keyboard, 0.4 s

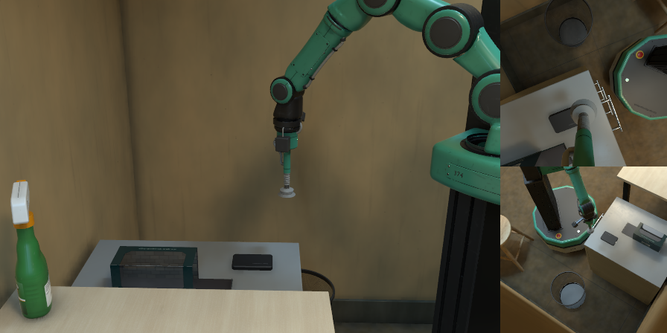R 90 573 1327, 1 100 0, 94 -1 -34, 40. Camera 736, 0 35 94, 100 0 0

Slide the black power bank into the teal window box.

> a41 f63 s44 q11
